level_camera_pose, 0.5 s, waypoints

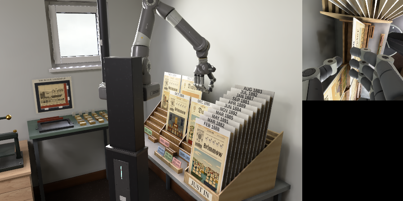R 331 323 1622, 12 99 6, -89 13 -44, 18, tips 0 -39 176, 30 2 173, 0 2 172, -30 2 172. Base. Camera 820, -1 23 97, 100 3 0
R583581655512599506411513456018t500500500i500500500m500500500r500500500 B500500500

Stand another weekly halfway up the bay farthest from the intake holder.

R612554628509599505411511455018
